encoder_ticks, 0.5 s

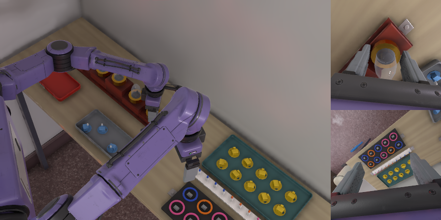R joints 152 22 41 67 10 -126 70, 520 -212 415, 0 0 -100, 0 100 0, 94. L joints 78 34 102 74 -64 -113 -134, 601 198 54, 0 0 -100, -49 -87 0, 62. Torso joints 734. Base. Camera 260 -685 1323, 24 55 -80, 94 -35 5
3776,2296,2519,2809,2162,610,2845,94,2939,2438,3206,2893,1323,766,525,62,734,0,0,2048

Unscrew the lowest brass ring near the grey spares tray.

3776,2295,2519,2809,2162,610,2845,94,2939,2437,3206,2891,1322,767,518,45,734,0,0,2048
